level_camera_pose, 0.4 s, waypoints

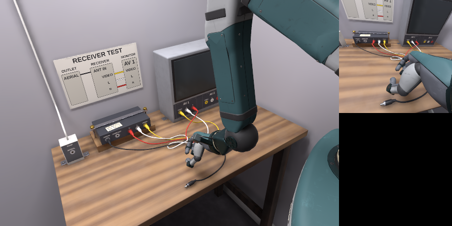R 11 503 549, -57 82 -1, 0 1 100, 14, tips 17 26 106, 17 67 108, 6 44 74. Camera 568, -4 52 86, 100 8 0
R503626387443582499500501600014t500500500i500500500m500500500

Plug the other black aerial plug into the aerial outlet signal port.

R504635376443582496494501600015m500500501
